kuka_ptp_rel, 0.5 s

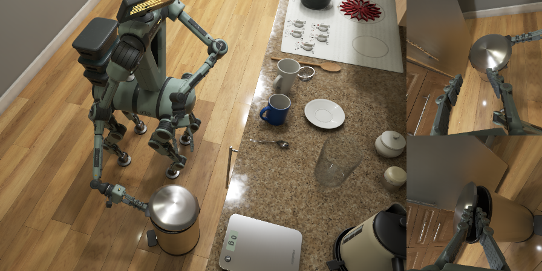R joints -29 10 59 59 -64 64 -41, 205 -574 411, 93 -6 -37, -37 -21 -90, 7. L joints 60 -7 -107 98 -157 58 53, 337 -312 591, 29 -59 -75, -93 -35 -9, 60. Torso joints 249. Camera 680 -1147 1881, -17 58 -80, 96 28 0

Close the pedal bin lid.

R: PTP_REL {A1 7.98, A2 7.59, A3 0.92, A4 -25.33, A5 4.36, A6 9.51, A7 -13.11}
R: GRIP(0.1)
